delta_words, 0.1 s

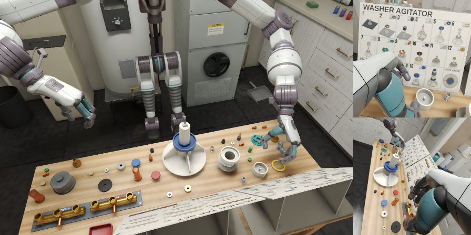R -335 501 488, 1 100 0, 95 -1 -32, 49, tips 21 23 153, 34 93 155, 9 93 155. L 389 738 501, -49 81 -32, -56 -1 83, 36, tips 23 -19 141, 23 -97 142, 9 -54 93. Camera 835, -1 72 70, 100 2 0

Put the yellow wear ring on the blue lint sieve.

R right 0 tipaway 0 open 1t500500500i500500500m500500500 L right 41 down 31 near 2 ccw 7 tipright 1 close 1t501500500i500500500m500500500
